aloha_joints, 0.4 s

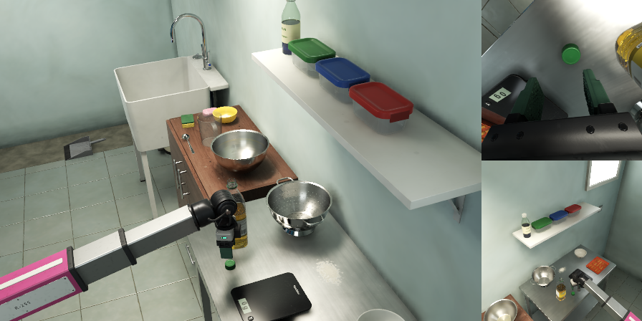R joints 0 102 140 192 0 -102 25, 793 2 102, 1 1 -100, 43 90 1, 56. Camera 471 -1266 1255, 25 81 -53, 94 -32 -6
[-0.001, 1.785, 0.140, 0.192, 0.007, -1.779, 0.443, 0.60]

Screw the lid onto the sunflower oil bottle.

[-0.005, 1.780, 0.138, 0.190, 0.005, -1.774, 0.440, 0.60]
